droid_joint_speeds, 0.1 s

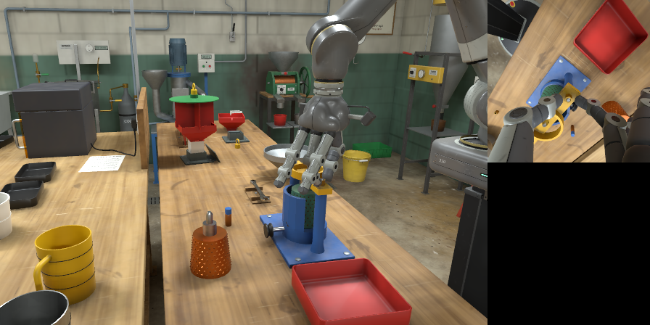R joints 39 19 40 115 -32 60 -34, 525 -32 203, 0 0 -100, 89 45 0, 22, tips 0 -23 176, 30 124 157, 0 22 178, -30 121 161. Torso joints 812. Camera 982 648 486, -35 -89 -30, -93 37 0

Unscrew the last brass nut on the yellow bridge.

[-0.21, -0.03, -0.25, 0.00, 0.12, -0.03, 1.89, 0.86, 0.000, 0.000, 0.000, 0.000, 0.000, 0.000, 0.000, 0.000, 0.000, 0.000, 0.000, 0.000, 0.004]
